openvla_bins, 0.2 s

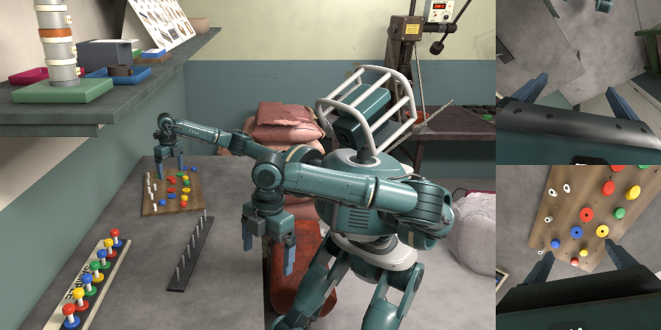R -308 28 1514, 1 91 41, 57 -34 75, 96. L 42 203 841, 0 92 40, 70 28 -66, 110. Base. Camera 752, 0 -92 -40

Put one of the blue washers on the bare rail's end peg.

126 145 135 128 128 128 129 128 128 128 128 128 128 255 128 128 128
